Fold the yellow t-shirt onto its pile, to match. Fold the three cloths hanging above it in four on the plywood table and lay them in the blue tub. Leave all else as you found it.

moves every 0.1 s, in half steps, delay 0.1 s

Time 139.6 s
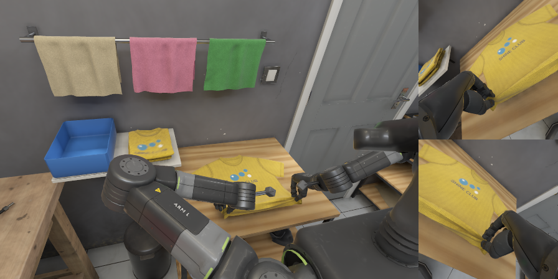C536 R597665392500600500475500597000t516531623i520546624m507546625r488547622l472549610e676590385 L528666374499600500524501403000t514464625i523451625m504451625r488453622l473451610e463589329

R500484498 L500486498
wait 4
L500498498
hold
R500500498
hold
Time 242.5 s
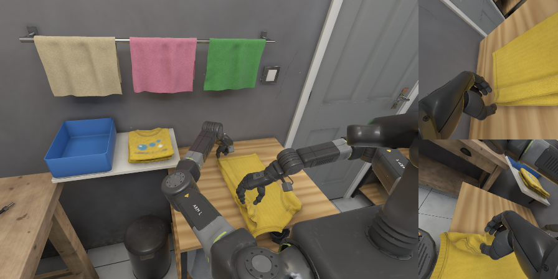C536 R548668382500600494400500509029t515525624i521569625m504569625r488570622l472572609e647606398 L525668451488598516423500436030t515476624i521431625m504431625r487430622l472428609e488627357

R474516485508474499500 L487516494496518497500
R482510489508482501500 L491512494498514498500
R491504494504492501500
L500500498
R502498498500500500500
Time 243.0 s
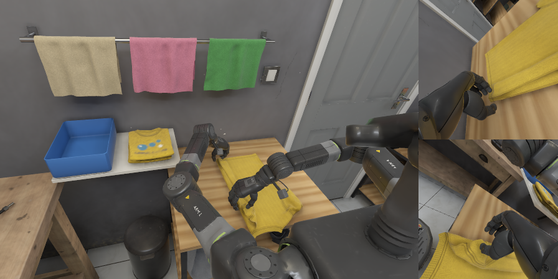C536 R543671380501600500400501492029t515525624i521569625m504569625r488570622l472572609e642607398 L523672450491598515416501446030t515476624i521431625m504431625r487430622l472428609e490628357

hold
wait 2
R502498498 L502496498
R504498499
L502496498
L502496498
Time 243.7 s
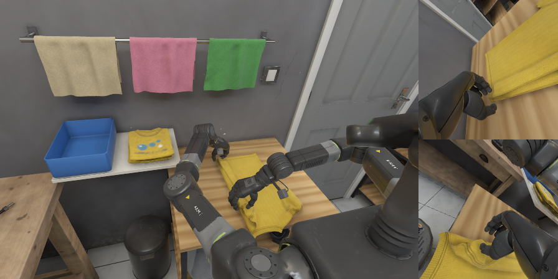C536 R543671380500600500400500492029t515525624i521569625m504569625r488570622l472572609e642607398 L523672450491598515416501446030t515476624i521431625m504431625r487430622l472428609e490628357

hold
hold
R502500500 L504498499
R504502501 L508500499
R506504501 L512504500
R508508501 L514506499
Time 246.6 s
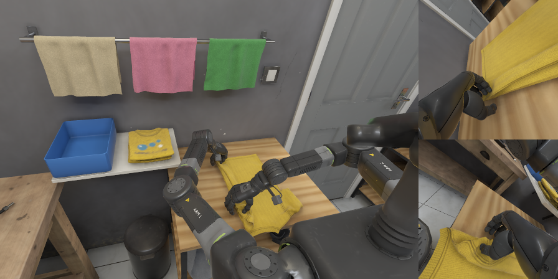C536 R540679380501600500400501492030t515524624i521569625m504569625r488570622l472572609e638613398 L521679449491598515416501446030t515476624i521431625m504431625r487430622l472428609e489631356

R487498494 L485498493
R487500496 L485498493
R487500496e484496499 L487498494
R487500494 L487500494
R487500494t500501501 L485500493
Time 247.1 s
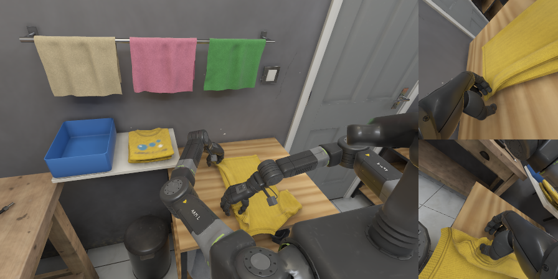C536 R535679378501600500400501492030t515524624i521569625m504569625r488570622l472572609e633612398 L516679448491598515416501446030t515476624i521431625m504431625r487430622l472428609e487631354

R487500494 L485500493
R485500495t500502500 L485498495
R487502496 L487498496
R491500494 L489498496
R492500497 L492498497
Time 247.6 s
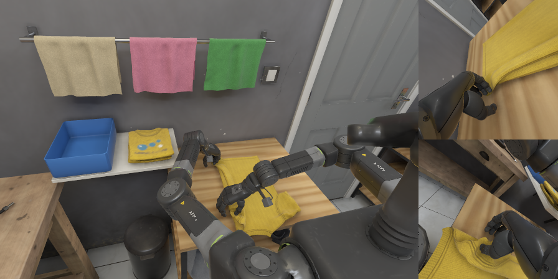C536 R532679377501600500400501492030t514524625i521569625m504569625r488570622l472572609e630613397 L512679447491598515416501446030t515476624i521431625m504431625r487430622l472428609e486631353

R496500497t501502499 L496498497
hold
hold
Rt501502500
Rt501500500i500502500m500502500r500502500l500501500 Lt500502500i500498500m500499500r500499500l500498500
R502490498t501493500i500508500m500507500r500507500l500507500 L501486496498498500500t500507500i500493500m500493500r500493500l500493500
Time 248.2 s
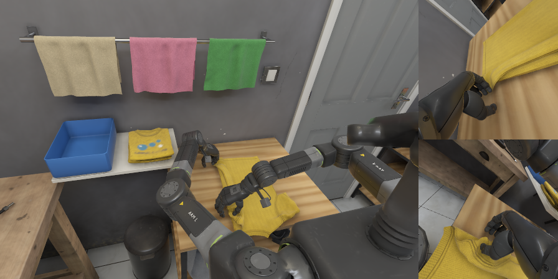C536 R531679377501600500400501492029t515525624i521569625m504569625r488570622l472572609e629613397 L511679447491598515416501446030t515476624i521431625m504431625r487430622l472428609e485631353

R502474500500502500500t501486500i500513500m500513500r500511500l500512500 L501472496498496500500t500512500i500487500m500488500r500489500l500488500
R506456503500508500500t501478500i500516500m500515500r500515500l500516499 L499454496496488499500t500516500i500484500m500485500r501487500l500484499
R513442506500514502500t500481500i500515500m500516500r500516500l501512499 L499440494494482497500t500517500i500484500m500484500r501485500l501488499
R526446515502520502500t500489500i500510500 L504440487495474495500r500488500l501493499e474472489
R542460528500526500500t500497500 L511454475495470495500t500506500
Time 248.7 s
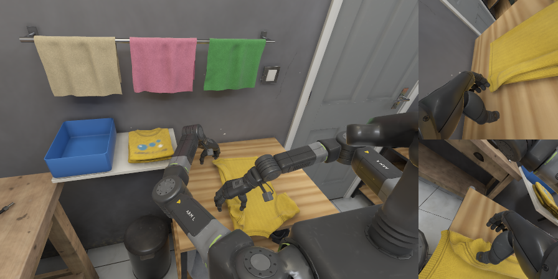C536 R533669379500600500400500502074t515502624i521590625m504590626r488590622l473591609e633607398 L511668446492599511423501436072t515496624i521410625m504410625r488410622l473409609e481626352

R550476538500530500500l500503499e551478501 L512470468496470497500l500497499
R556484541500530500500 L513476464496472497500
R558488541500528500500l499502499 L513480460496472497500
R557490543500528500500 L516484458497472495500
R555490545500528498500 L516488454499472496500
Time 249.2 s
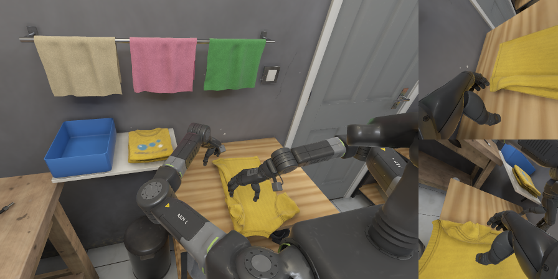C536 R546665388500600500403500525075t515502624i521591625m504592625r488592622l473593608e645604398 L513663437492600506441500419075t515498624i521408625m504409625r487408622l473407608e474625346

R555494545500528498500 L517490452499472496500
R553496544500530500500l501499501 L520494447497470495500
R553500546500532500500e547498490 L525498441497468495500
R549504545500530500500l500499500e536498490 L528502438497466495500
R543508544500528498500l500501500 L528504436497466493500
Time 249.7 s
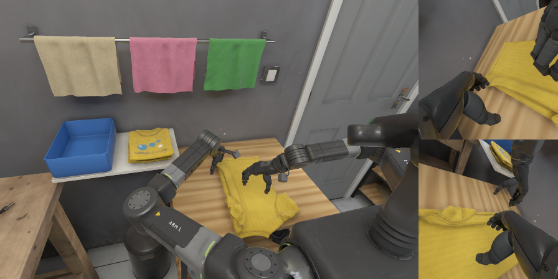C536 R559664401500600500414500550075t515502624i521591625m504592625r488592622l473593608e658604395 L519662424495600503465501406075t515498624i521408625m504409625r487408622l473406608e467626338

R539512542500526498500 L530504434497468493500
R536514539502524500500l500500501 L532506435497470495500
R532520534502524500500l499500500 L534508435499472496500
R527522529500522500500l499500500 L534510437499474496500e499510496
R522532526500520500500l500502499 L535514439498476498500e504512501
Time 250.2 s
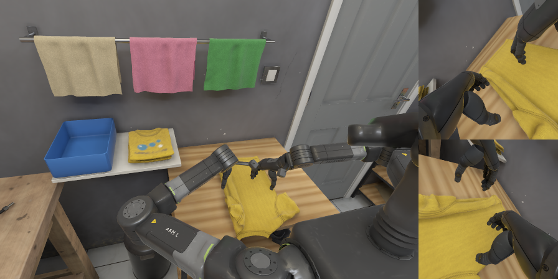C536 R569669411500600500427500569075t515502624i521591625m504592625r488592622l472592608e665607393 L527664407499600501492501400075t515498624i521408625m504409625r487408622l473406608e464629333

R516542521502518500500l500502499 L534518445498478500500e511516508
R510544512502514500500 L531520455498484500500
R505540505 L522518469500490500500
R502522502502504500500 L513510484500494500500
hold
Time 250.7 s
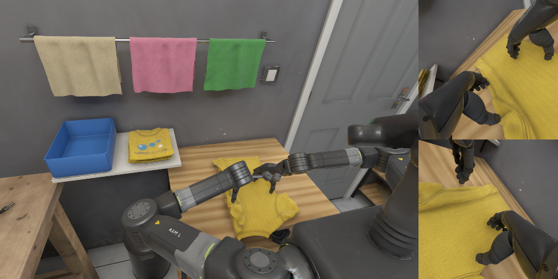C536 R572679415500600500436500577075t515502624i521591625m504592625r488592622l473590609e665613393 L534668396500600501507501400075t515498624i521408625m504409625r487408622l473406608e466633334

R500498498500500500500
R500498498 L500498498
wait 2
R500500498
R500502498
R500504498
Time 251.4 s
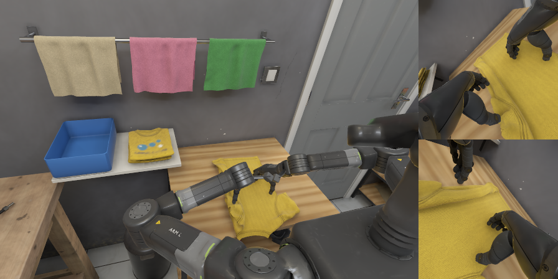C536 R572680415500600501436499577075t515502624i521591625m504592625r488592622l473590609e665614393 L534669395500600500508500400075t515498624i521408625m504409625r487408622l473406608e467633334

R500504498
R500504498
R500504498
R500504498
R502504498
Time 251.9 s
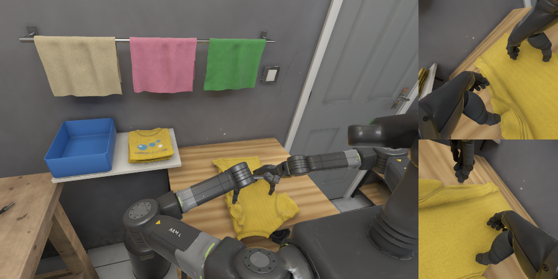C536 R572681415499600501436499577075t515501624i521591625m504592625r488592622l473590609e665615393 L534669395500600500508500400075t515498624i521408625m504409625r487408622l473406608e467633334

Rt500501500
hold
Rt499501500
hold
Ri500501500
L502500498
Rt499502500 L504506499498498500500
L506512501496496499500
L510516502496496499500
L510520502496496499500
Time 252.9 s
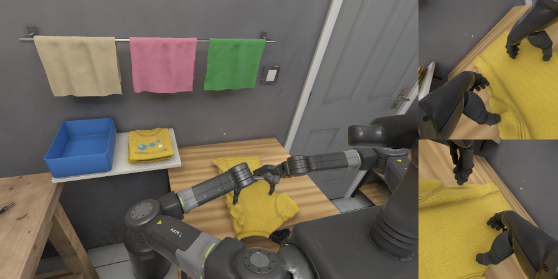C536 R572681415500600501436499577075t515502624i521592625m504592625r488592622l473590609e665615393 L535671396500600498510498401075t515498624i521408625m504409625r487408622l473406608e468635335

Rt499502501 L508522501
Ri501500500 L504522499
L504522499
L502518498
Rt500501500i500499500r500498500l499501500 L502512500
